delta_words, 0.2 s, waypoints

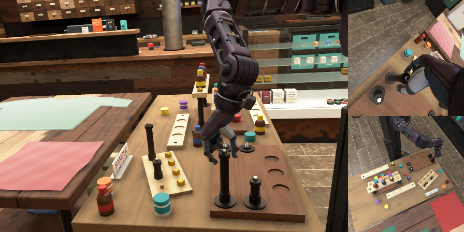R 93 326 594, 31 95 -2, -95 31 6, 21, tips 13 15 104, 13 63 106, 6 36 58, -9 35 51, -18 33 45. Base. Camera 477, -2 34 94, 100 7 0

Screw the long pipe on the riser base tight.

R right 0 ccw 28 close 1t500500500i500500500m499501504r500499504l500500502 B500500500
